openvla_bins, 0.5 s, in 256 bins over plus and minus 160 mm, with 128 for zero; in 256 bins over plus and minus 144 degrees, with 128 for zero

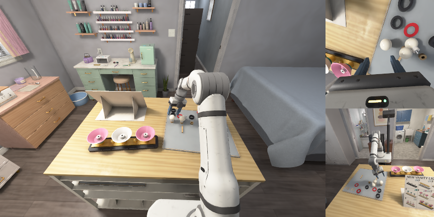R 75 34 859, -26 81 53, 92 4 39, 62. Base. Camera 1514, 0 -78 -63

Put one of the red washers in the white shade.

171 119 200 133 127 114 143 128 128 128
